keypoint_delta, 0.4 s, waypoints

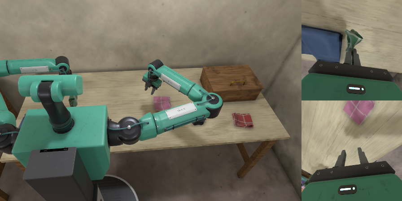R 23 926 932, -14 98 10, 80 17 -57, 39. L -462 928 913, 0 100 0, 99 0 12, 4. Base. Camera 1169, 3 74 67, 100 -3 0

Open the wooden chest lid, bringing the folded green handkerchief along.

R500500500 L447484488495501499504501500 B500500500
